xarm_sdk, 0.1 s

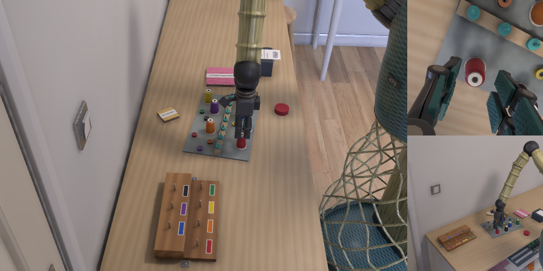R 587 -189 88, 1 0 -100, -36 -93 0, 44. Base. Camera 1066 863 1080, -23 -71 -67, -95 31 0
arm.set_servo_cartesian([587.0, -189.4, 88.0, -179.9, -0.3, -21.0])
arm.set_gripper_position(337)
base.move(0.0, 0.0, 0.0)

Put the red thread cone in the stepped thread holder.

arm.set_servo_cartesian([587.2, -189.7, 68.8, -179.8, -0.3, -21.0])
